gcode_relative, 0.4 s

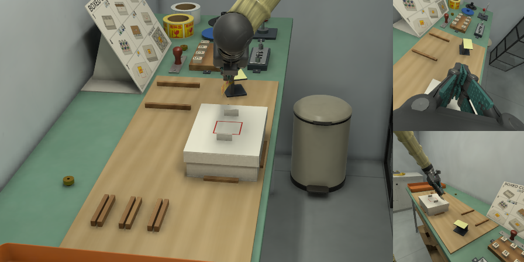R 657 -32 979, 32 -66 -68, -92 -40 -4, 0. Base. Camera 75 1362 1614, 39 -79 -47, -90 -42 -3

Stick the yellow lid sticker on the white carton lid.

G91 G1 X-28.1 Y84.1 Z-11.2 A3.9 B-7.1 C-5.0 S0.0
